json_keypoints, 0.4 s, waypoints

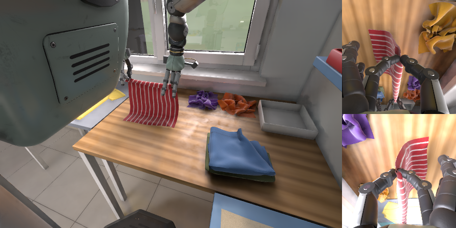R 549 -58 167, 2 9 -100, -100 2 -1, 0, tips 0 -11 146, 23 77 145, 0 5 148, -23 89 140. L 552 196 189, 0 -11 -99, 100 -2 0, 0, tips 0 11 145, 23 -78 145, 0 -5 147, -23 -77 145. Base. Camera -86 -279 482, 76 30 -58, 33 -94 -5
{"right": {"points": [547.0, -68.9, 286.1, 558.9, -58.0, 166.8, 538.9, -57.6, 166.5], "thumb": [0.0, -11.5, 145.7], "index": [23.0, 77.3, 145.0], "middle": [0.0, 4.8, 147.7], "ring": [-23.0, 88.7, 140.2]}, "left": {"points": [551.8, 208.9, 308.6, 561.6, 195.7, 189.3, 541.6, 196.2, 189.3], "thumb": [0.0, 11.0, 145.4], "index": [23.0, -77.9, 145.2], "middle": [0.0, -5.3, 146.7], "ring": [-23.0, -77.4, 145.4]}, "base": [0.0, 0.0, 0.000]}

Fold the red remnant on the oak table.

{"right": {"points": [581.5, -69.5, 275.5, 593.3, -58.6, 156.2, 573.3, -58.1, 155.9], "thumb": [0.0, 20.4, 125.4], "index": [23.0, 77.7, 145.1], "middle": [0.0, -40.6, 110.2], "ring": [-23.0, 89.8, 139.6]}, "left": {"points": [586.2, 208.2, 301.2, 596.0, 195.1, 181.9, 576.0, 195.6, 181.9], "thumb": [0.0, -20.6, 125.7], "index": [23.0, -78.2, 145.3], "middle": [0.0, 38.2, 112.3], "ring": [-23.0, -77.2, 144.6]}, "base": [-0.1, 0.0, 0.000]}
